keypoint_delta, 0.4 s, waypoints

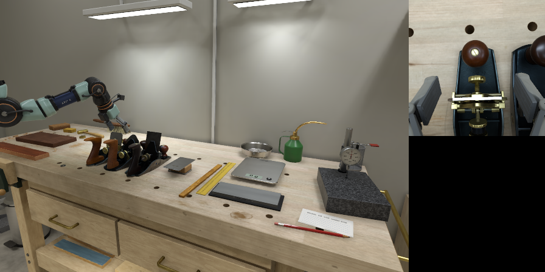R -394 275 1128, 21 87 45, 90 2 -44, 83. Base. Camera 391, 0 26 97, 100 -1 0

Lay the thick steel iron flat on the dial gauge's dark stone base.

R478535461522460547531456543
